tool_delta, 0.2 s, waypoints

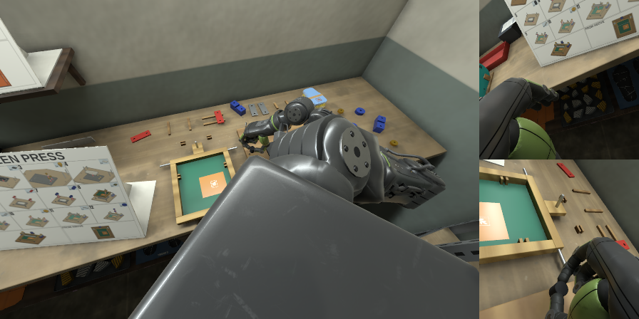R 44 519 373, -8 99 -14, -90 -1 43, 6, tips 18 32 106, 18 61 108, 7 45 63, -10 43 56, -22 41 51. L -455 413 -202, 1 100 0, 54 0 -84, 96, tips 15 12 123, 21 -106 124, 4 -106 125, -13 -107 122, -28 -104 102. Base. Head -57 57. Camera 1382, 0 84 54, 100 0 0

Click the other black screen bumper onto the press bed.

R522455504506501471494t500505498i501493497m500500500r500500500l501499501 L500500500500500500500 B500500500 E500499
